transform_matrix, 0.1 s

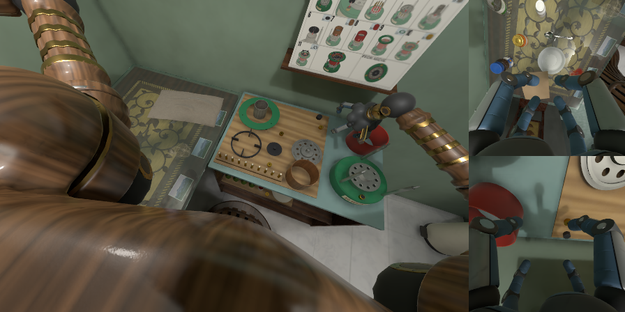R 757 -329 907, 45 3 -89, 55 78 30, 125, tips 0 -76 179, 69 0 179, 0 69 179, -68 0 179. L -6 733 1211, 0 0 -100, 88 -47 0, 50, tips 0 35 179, 35 0 178, 0 -35 178, -34 0 178. Base. Camera 92 23 1556, 39 16 -91, 37 -93 0
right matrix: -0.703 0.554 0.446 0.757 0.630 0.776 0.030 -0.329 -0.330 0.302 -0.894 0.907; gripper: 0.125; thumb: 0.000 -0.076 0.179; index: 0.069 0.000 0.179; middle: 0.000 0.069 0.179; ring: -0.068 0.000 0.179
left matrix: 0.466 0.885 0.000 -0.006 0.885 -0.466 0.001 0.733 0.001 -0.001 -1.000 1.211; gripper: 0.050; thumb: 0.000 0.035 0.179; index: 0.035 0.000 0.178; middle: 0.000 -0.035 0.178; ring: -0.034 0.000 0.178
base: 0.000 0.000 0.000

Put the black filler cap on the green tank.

right matrix: -0.640 0.578 0.507 0.774 0.677 0.736 0.015 -0.282 -0.364 0.353 -0.862 0.887; gripper: 0.107; thumb: 0.000 -0.068 0.179; index: 0.057 0.000 0.179; middle: 0.000 0.057 0.179; ring: -0.056 0.000 0.179
left matrix: 0.466 0.885 0.001 -0.007 0.885 -0.466 0.000 0.733 0.000 0.001 -1.000 1.211; gripper: 0.051; index: 0.035 0.000 0.179; middle: 0.000 -0.035 0.179; ring: -0.035 0.000 0.179
